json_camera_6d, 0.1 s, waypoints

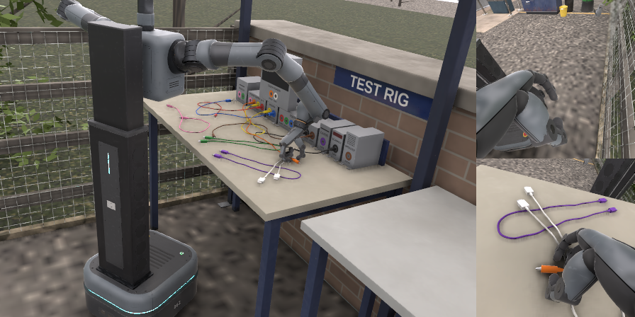R 225 12 1782, 20 97 12, -96 22 -17, 13, tips 17 26 107, 26 66 108, 6 44 75, -13 41 67. L -623 -406 2199, -43 66 62, 37 -50 79, 18, tips 17 -22 108, 26 -71 109, 6 -44 74, -13 -41 66. Base. Camera 1568, 7 -91 -41
{"right": {"position": [0.225, 0.012, 1.782], "rotation": [0.191, 0.085, -0.978, -0.961, 0.218, -0.168], "gripper": 0.013, "thumb": [0.017, 0.026, 0.107], "index": [0.026, 0.066, 0.108], "middle": [0.006, 0.044, 0.075], "ring": [-0.013, 0.041, 0.067]}, "left": {"position": [-0.623, -0.406, 2.199], "rotation": [-0.823, -0.568, 0.030, 0.371, -0.496, 0.785], "gripper": 0.018, "thumb": [0.017, -0.022, 0.108], "index": [0.026, -0.071, 0.109], "middle": [0.006, -0.044, 0.074], "ring": [-0.013, -0.041, 0.066]}, "base": [0.000, 0.000, 0.000]}

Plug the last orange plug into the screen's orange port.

{"right": {"position": [0.224, 0.015, 1.783], "rotation": [0.192, 0.071, -0.979, -0.960, 0.221, -0.173], "gripper": 0.006, "thumb": [0.017, 0.031, 0.107], "index": [0.026, 0.062, 0.108], "middle": [0.006, 0.044, 0.075], "ring": [-0.013, 0.041, 0.066]}, "left": {"position": [-0.623, -0.407, 2.199], "rotation": [-0.819, -0.572, 0.040, 0.385, -0.497, 0.778], "gripper": 0.018, "thumb": [0.017, -0.022, 0.108], "index": [0.026, -0.071, 0.109], "middle": [0.006, -0.044, 0.074], "ring": [-0.013, -0.041, 0.066]}, "base": [0.000, 0.000, 0.000]}
